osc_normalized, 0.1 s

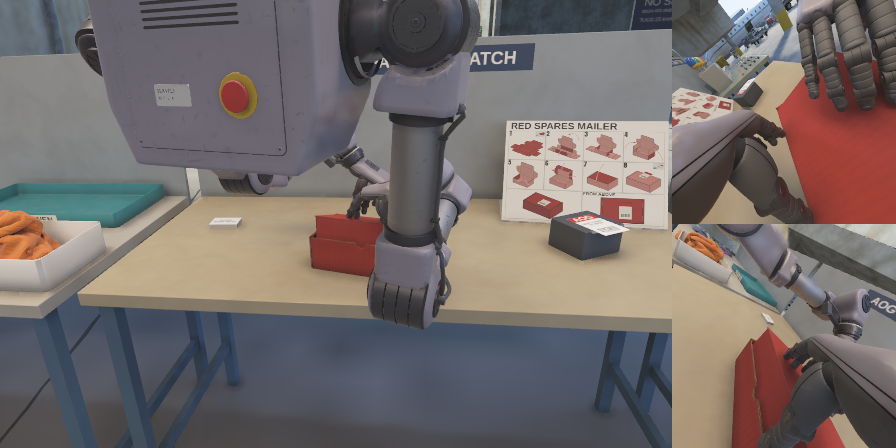R 416 -18 118, 14 23 -96, 48 83 27, 96, tips 12 -7 123, 26 109 123, 5 106 125, -16 107 121, -40 102 103. L 572 22 94, 0 -1 -100, -8 100 -1, 96, tips 16 8 124, 26 -106 124, 5 -104 126, -16 -104 122, -39 -100 104. Base. Camera -523 -352 520, 85 38 -37, 39 -92 -4

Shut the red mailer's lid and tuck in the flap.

[-0.016, -0.020, -0.030, -0.025, 0.020, -0.004, -1.00, 0.000, -0.007, -0.002, -0.004, -0.008, 0.003, 0.000, 0.000, 0.000, 0.000, 0.000, 0.000, 0.000, 0.000, 0.000, 0.000, 0.000, 0.000, 0.000, 0.000, 0.000, -0.99, 0.000, 0.000, 0.000, 0.000, 0.000, 0.000, 0.000, 0.000, 0.000, 0.000, 0.000, 0.000, 0.000, 0.000, 0.000, 0.000, 0.000, 0.000]
